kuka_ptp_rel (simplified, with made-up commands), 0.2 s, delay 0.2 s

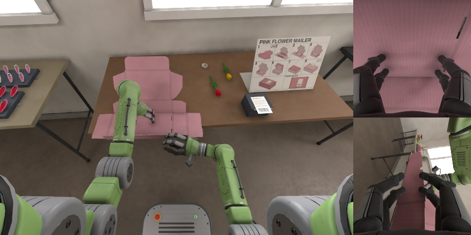R joints 0 -36 49 68 110 -87 -65, 416 43 808, 26 96 -13, 14 9 99, 30, tips 18 -23 147, 18 23 147, -18 22 146, -18 -23 147. L joints -1 4 43 62 45 -127 -44, 574 190 779, 14 0 -99, 0 100 0, 111, tips 19 63 147, 18 -64 146, -18 -63 147, -18 63 147. Torso joints 630. Base. Head 0 55. Camera 101 -1 1466, 57 0 -82, 0 -100 0

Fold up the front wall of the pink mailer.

R: PTP_REL {A1 -0.75, A2 0.41, A3 4.37, A4 -1.91, A5 -5.13, A6 -0.55, A7 16.76}
R: GRIP(29.4)
L: GRIP(112.3)
L: SET_index({index_x 0.0, index_y 1.2, index_z 0.2})
